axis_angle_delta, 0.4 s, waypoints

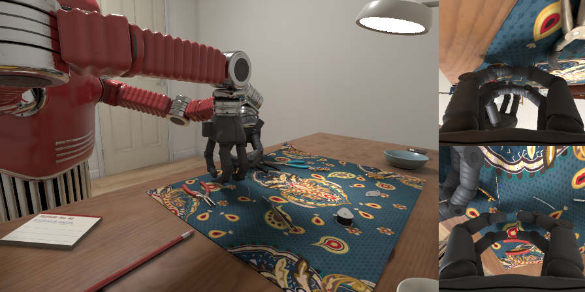R 607 -250 13, 0 0 -100, 41 -91 0, 15, tips 18 -15 131, 18 15 131, -18 15 131, -18 -15 131. L 647 -179 19, -13 -71 -69, 98 -18 0, 0, tips 18 8 130, 18 -5 129, -18 -6 131, -18 6 131. Camera 594 -757 222, 0 97 -25, 100 1 2

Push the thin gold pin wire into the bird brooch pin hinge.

right position: 0.0 0.0 0.0; gripper: 1.5; thumb: 0.0 0.0 0.0; index: 0.0 0.0 0.0; middle: 0.0 0.1 0.0; ring: 0.0 0.0 0.0
left position: -0.1 0.0 -0.4; thumb: 0.0 -0.8 -0.5; index: 0.0 1.2 -0.7; middle: 0.0 1.5 -0.9; ring: 0.0 -1.5 -0.9
